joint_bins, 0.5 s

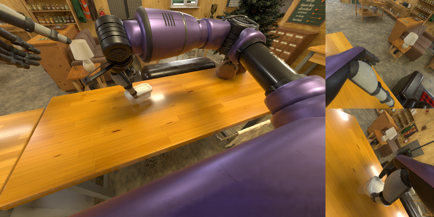R joints 107 19 -87 114 62 -96 68, 713 -30 90, 10 -27 -96, 94 33 1, 49, tips 26 30 217, 26 133 219, 11 76 130, -17 70 116, -38 68 105. L joints 112 46 -74 116 69 -100 148, 818 254 316, 53 -51 -68, -44 -85 30, 168, tips 26 19 216, 37 -182 218, 7 -183 219, -22 -184 213, -49 -181 180. Torso joints 395. Camera 165 -28 470, 65 -25 -72, -35 -94 1

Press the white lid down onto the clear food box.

132 139 126 131 126 123 112 74 128 128 128 128 128 128 128 128 128 128 128 128 128 128 128 128 128 128 128 128 128 128 255 128 128 128 128 128 128 128 128 128 128 128 128 128 128 128 128
